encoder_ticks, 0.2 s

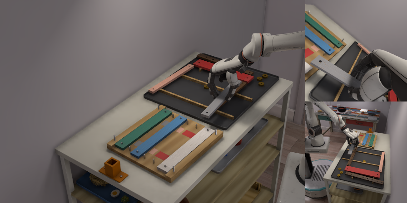R joints 36 -12 129 19 35 -51, 481 -217 95, 2 -1 -100, 97 -23 2, 29, tips 21 41 176, 34 91 178, 9 92 178, -14 60 80, -31 60 72. Torso joints 378. Base. Camera 121 1349 1132, 33 -77 -55, -93 -37 -4
2458,1910,3513,2259,2448,1463,29,21,41,176,34,91,178,9,92,178,-14,60,80,-31,60,72,378,0,0,2048

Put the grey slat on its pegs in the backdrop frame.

2365,1926,3502,2179,2400,1642,14,22,57,173,33,83,176,9,85,175,-14,60,80,-31,60,72,379,0,0,2048
